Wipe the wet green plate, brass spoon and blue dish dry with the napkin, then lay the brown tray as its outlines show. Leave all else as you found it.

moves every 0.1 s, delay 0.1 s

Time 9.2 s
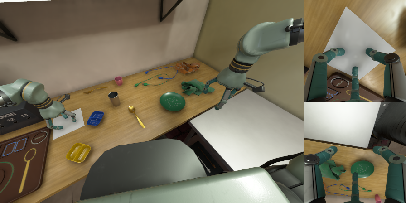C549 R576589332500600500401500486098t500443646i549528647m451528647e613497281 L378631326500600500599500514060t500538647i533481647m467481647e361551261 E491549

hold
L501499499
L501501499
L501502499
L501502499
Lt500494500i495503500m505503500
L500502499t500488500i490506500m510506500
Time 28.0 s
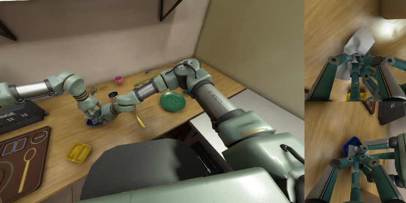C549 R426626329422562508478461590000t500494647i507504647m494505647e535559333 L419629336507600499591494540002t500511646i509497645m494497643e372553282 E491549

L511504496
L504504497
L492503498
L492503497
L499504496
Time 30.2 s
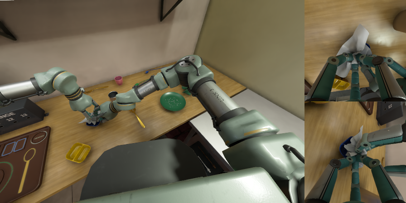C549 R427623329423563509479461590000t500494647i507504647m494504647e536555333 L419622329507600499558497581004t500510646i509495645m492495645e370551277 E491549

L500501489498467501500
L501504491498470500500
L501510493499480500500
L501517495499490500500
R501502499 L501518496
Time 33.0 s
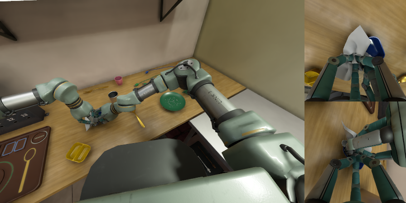C548 R426626330422563509479461590000t500495646i507505648m495505647e535559333 L419630325507600499511500599003t500508645i508495645m492495645e368558275 E491549

L491502501m502502499
L503503500
L509503499
L497503500
L491502501
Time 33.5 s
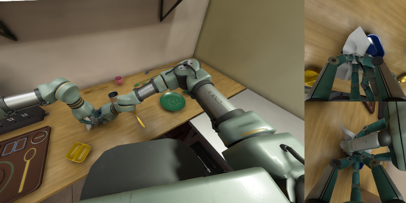C548 R427626330422563509479461590000t500495646i507505648m495506647e535559334 L419630325507600499511500599002t500508645i508494645m492495645e368558275 E491549

L503503500
L509503499
L497503500
L491502501
L503503499
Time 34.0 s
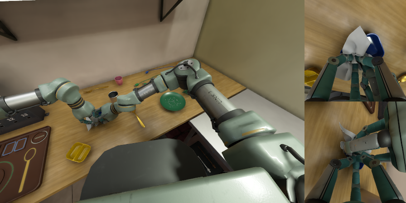C549 R427626330422563509479461590000t500495646i507505648m495506647e535559333 L419630325507600499511500599003t500508645i508494645m492495645e368559275 E491549

L510503499
L498503500
L491502501
L503502499
L510503499
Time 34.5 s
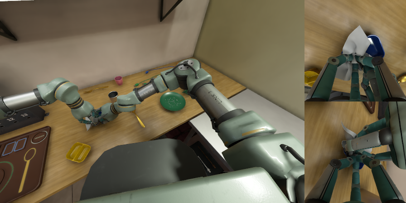C549 R426626330422562509479461590000t500495646i507505648m495505647e535559333 L417629325507600499511500599002t500508645i508495645m492495645e367558275 E491549

L500503500i497502498
L491502501
L494502500
L501503499
L503503499
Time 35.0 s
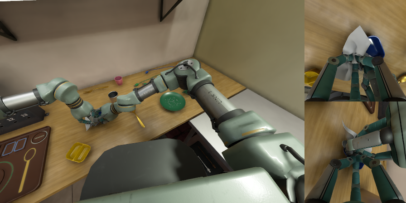C549 R426626330422562509479461590000t500495646i507505648m495505647e535559333 L418629325507600499511500599002t500508645i508495645m492495645e367559274 E491549

hold
hold
R502496499
R502490499 L502500499
R504485499 L502489499
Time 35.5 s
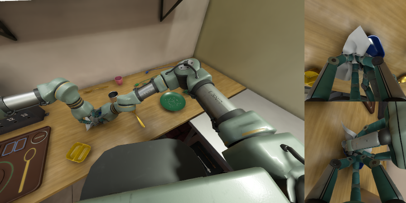C549 R427625330423563509479461590000t500494647i507505648m494505647e536558333 L418629325507600499511500599003t500508645i508495645m492495645e368558275 E491549

R510481498 L502473499
R529480496500501498500 L501453500i498502499m501501499
R547481492500501496500 L503441500t500499500
R561485492499502494500e544472503 L510438502
R565491491499502493500e544474500 L520443507500501501500
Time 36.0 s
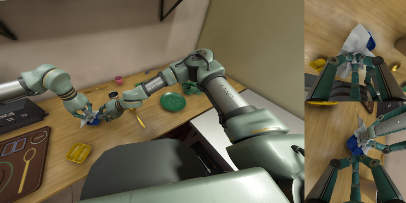C549 R442618328426566510478462590000t500494647i507504647m494505647e548548334 L420610325507600499511500599003t500509645i509495645m491495645e368549274 E491549

R565496492499502493500e546477498 L535458515500502502500
R564499491499502493500t500504498i494496497m505496497e548486496 L548475521500503502500
R564499492499502493500e552490494 L557488525500503502500
R565499491499502494500 L560495526500502502500
R564501491499502494500t500504498e556495488 L560499525500502502500
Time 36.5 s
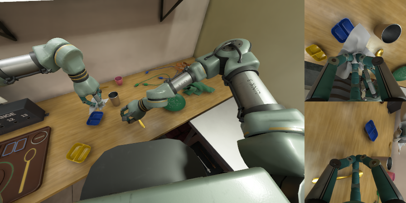C549 R468617324433573511478466591000t500494647i507504648m494505647e566543333 L437599333505600499514501599003t500509646i508495646m491495645e378542287 E491549

R561503491499502493500t500503498e552495486 L560501525501502502500
R548507493499501493500e540499488 L559505525501502502500
R533509495499501494500e525506491 L556511525501502502500
R516508497499501496500e511508496 L544527519501502502500
R506504498m505497497 L529541512
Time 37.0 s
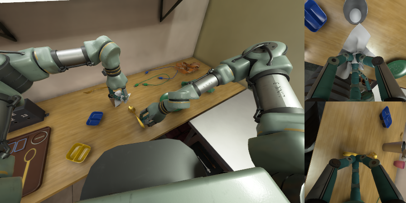C549 R490620322440579512477469592000t500493647i507504648m494504647e587542327 L463602345501600499517501598003t500509646i508495646m491495645e401542307 E491549

L513543505
L504535501
L500520499
hold
hold
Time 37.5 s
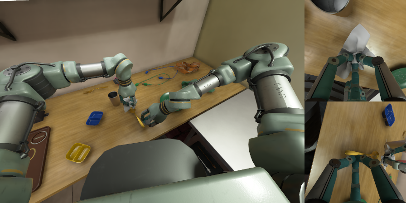C549 R491621321441580511477470593000t500493647i507504648m494504647e588543327 L469618348500600500518500598003t500509646i508495646m491495645e409552311 E491549

L499499499
hold
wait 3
R499499498 L499499498
hold
hold
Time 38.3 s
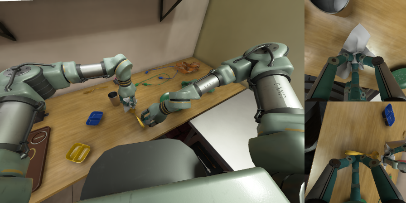C549 R491621321441580511477470593000t500493647i507504648m494504647e588543327 L469618347500600500518500598003t500509646i508495646m491495645e409552311 E491549

R499499499
hold
hold
R491507500 L499509499
R484516502 L498519500
R483522502 L498526500
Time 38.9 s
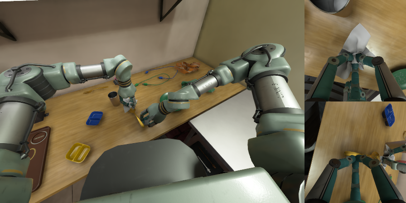C549 R488623322441580511477470593000t500493647i507504648m494504647e585546329 L468621348500600500518500598003t500509646i508495646m491495645e408554311 E491549

R489521501 L499525500
R495517499 L500520499
R499512498 L501514498
R501507499m504497497
Rt500504498i493496495m505495496 L500502499
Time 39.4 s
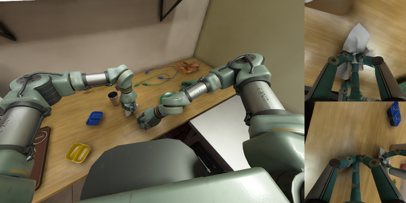C549 R485630322440579512477469592000t500495646i507504648m495506646e582553330 L468630348500600500518500598003t500509646i508495645m491495645e409560312 E491549

Rm505495497 Lm501501500
R500505500i492495495
Rm505494497
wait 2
L498500502
L494501508
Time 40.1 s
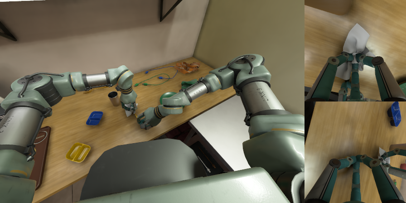C549 R485630323440579512477469592000t500495645i507505647m495506646e582553330 L468630348500600500518500598003t500509646i508495645m491495645e409560312 E491549

L498501502
L508501486t500499500
L508502486
L495502506
Rt500503499 L491503511t500497499
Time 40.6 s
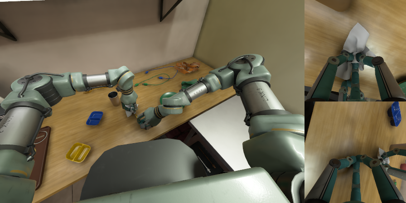C549 R485630323440579512477469592000t500495645i508505647m496506646e582553330 L469630348500600500518500598003t500510646i509495645m492496645e409560312 E491549

L504502493i497501499m501501500
L508502487t500498499i497503499m503502499
L496502504
L492503509t500496498i496502498
L504502493
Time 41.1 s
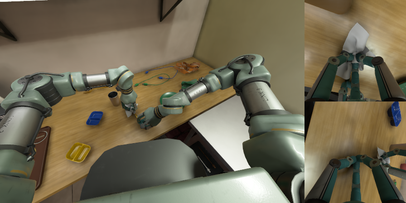C549 R485630323440579512477469592000t500495645i508505647m496506646e582553330 L467630350500600500518500598002t500509646i508495646m492495645e409560312 E491549

L508502487
L496502504
L492503509m502501499
L504502493
L508502487
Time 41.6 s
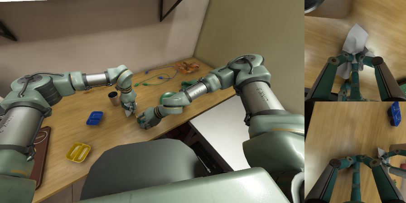C549 R485630323440579512477469592000t500495645i508505647m496506646e582553330 L467630349500600500518500598002t500509646i508495645m492495645e409560312 E491549

L496502504
L492503509
L504502493
hold
L498502500
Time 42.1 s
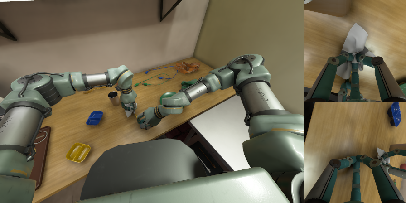C549 R485630323440579512477469592000t500495645i508505647m496506646e582553330 L469630348500600500518500598002t500509646i508495645m492495645e409560312 E491549

L491503510
L495503505
L502502496
L503502494
hold
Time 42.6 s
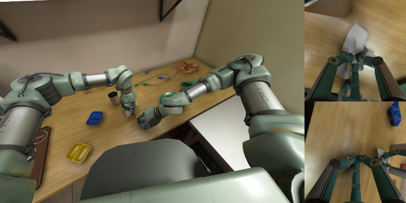C549 R485630323440579512477469592000t500495645i508505647m496506646e582553330 L468630349500600500518500598002t500509646i508495645m492495645e409560312 E491549

hold
hold
R503492499 L500489498
R508480499 L501477498500501500500
R524473504e523468489 L508467500502503499500t500497499i497502499m502501499
R541475509500501500500e543473479 L517466502504506498500t500498499m501501500
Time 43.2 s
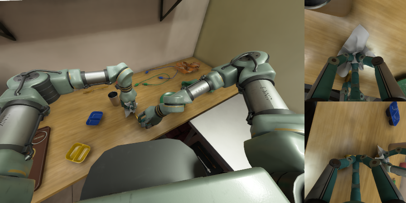C549 R489625323441580511477470593000t500494646i507504647m495505647e586548328 L469624348501600500519500598003t500509646i509495646m492495645e409556311 E491549

R553483518500502500500t500505498e554480472 L531472506506510497500
R555492525500503500500e555490469 L542481510508514496500
R555495531e548496468 L551488513509515495500
R553498533500502500500e547504467 L554495514509515495500t500497499
R552498533500502500500t500504499i494496497m505495498e543512467 L556498515509515495500
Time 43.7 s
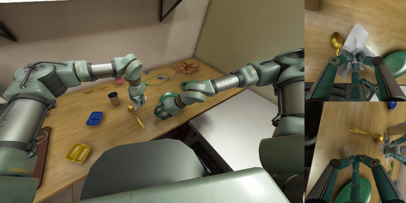C549 R511621333441580513480470593000t500494646i507504647m494505647e605543317 L485616352507599510536488593003t500509646i508495646m492495645e417552314 E491549

R552498532500503500500e536515469 L556498515510516494500
R553498531t500504498m505495497e529513472 L556498514511516494500m502501499
R552498531500502499500i493496497 L555499514511516494500
R552498531501502499500 L555499514511517494500
R548498530501502499500 L552499514510516494500
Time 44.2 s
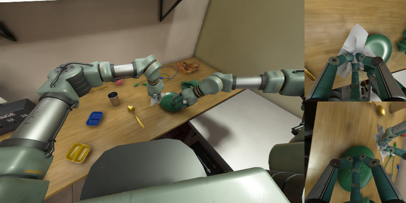C549 R538620350442580516485470594000t500494647i507504648m494505647e624548300 L514616361521595523558469575003t500509646i508495646m492495645e437556319 E491549

R535498522500502500500t500504498m505496497 L537499510508512496500
R520498512500501500500 L521499505505507497500
R509498505 L510499502
R502498503501499500500e502515499 L507498501502502498500
R502499503i494497496 L507498501502502499500
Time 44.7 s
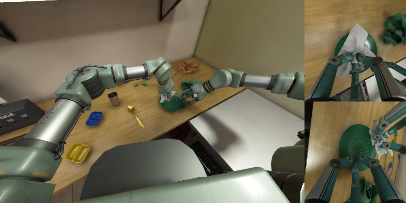C549 R548620357442579517486470594000t500493647i507504648m494505647e627551296 L526616364528592527565461565003t500509646i508495646m492495645e445558319 E491549

R508499504500501499500 L507499501502503499500
R509498503 L505499500
R505498501
hold
Rt500503498
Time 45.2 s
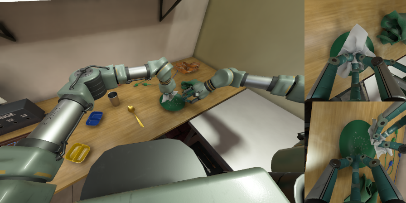C549 R551620358442580517487470594000t500493647i507504647m494505647e627553295 L528616365529592528566460563003t500509646i508495646m492495645e446559319 E491549

Rm505497497 L499498499
R499499499 L499499499
R492506500 L499507500
R485514502 L499517500
R483519503 L499524500
R488520502m504497497 L499525500
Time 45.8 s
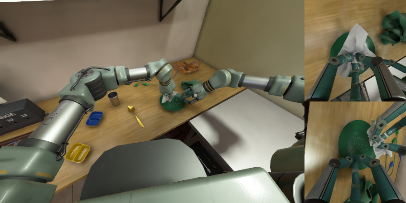C549 R548623359442580517486470594000t500493647i507504647m494505647e626554297 L528619365529592528566460563003t500509646i508495646m492495645e447561319 E491549

R494517500 L499520499
R498513499 L499515498
R499507498 L499508498
Rt500504499i492496496m506495497
hold
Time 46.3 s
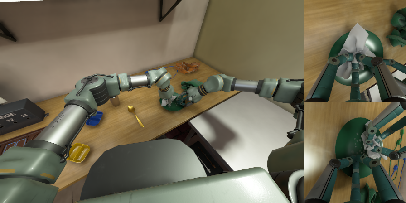C549 R546629360442580517486470594000t500495645i507505647m494506647e624557301 L528628365529591528566460563003t500509646i508495646m492495645e447567319 E491549

Rt500503499i492495496
hold
Rt500504498m506493496 L500499499
L501500492
L503501483
Rt500504499 L509502479
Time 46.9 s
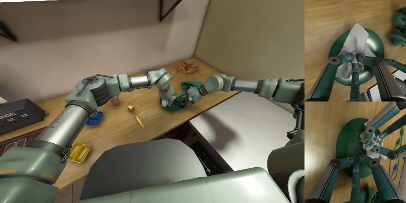C549 R546629360442580517487470594000t500495646i507505648m495506647e624557301 L529629363529591528566460563003t500509646i508495646m492495645e447567319 E491549

L515503482
L518503494
L517503507
Ri492494495 L513501513
L510498511
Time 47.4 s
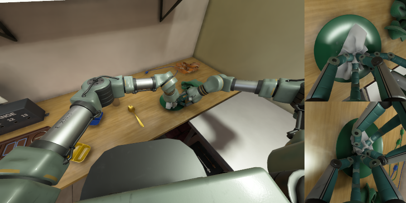C548 R546629360442580518487469594000t500496646i507505648m495506647e624557301 L536629362529591528566460563003t500509646i508495646m492496645e454567319 E491549

L504498509
L500498509t500496498i496502498m503501499
L497498514t500497498i497502498m502501499
L496499518t500497499
L490499515
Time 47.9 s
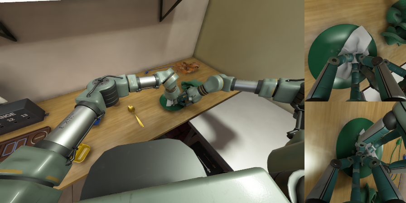C549 R546629360442580517487470594000t500496646i507505648m495506647e624557301 L536629367529592528566460563003t500509646i508495646m492495645e457567318 E491549

L483500507i497502499
L479501497
L481504488
L489506481
L497508477
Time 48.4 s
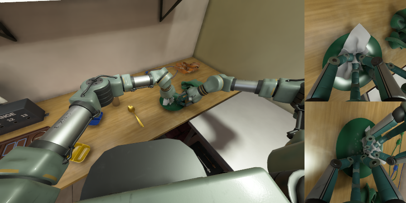C549 R546629360442580517487470594000t500496646i507505648m495506647e624557301 L530629367530591528566459563003t500510647i508496646m491496645e451567319 E491549

L507508477t500496498
L514508479m502500500
L518506490t500494497i496499499m502500500
L517504503i495499499m503500500
L514502510
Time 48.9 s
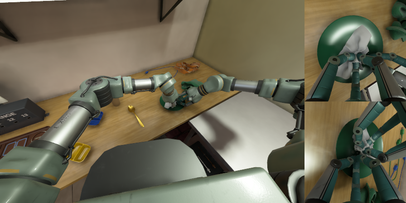C548 R546629360442580518487469594000t500496646i507505648m495506647e624557301 L534630361529591529566459563002t500511647i509498645m492498644e451568319 E491549

L511500509
L505499508m503500499
L501499509
L498500514
L497500517
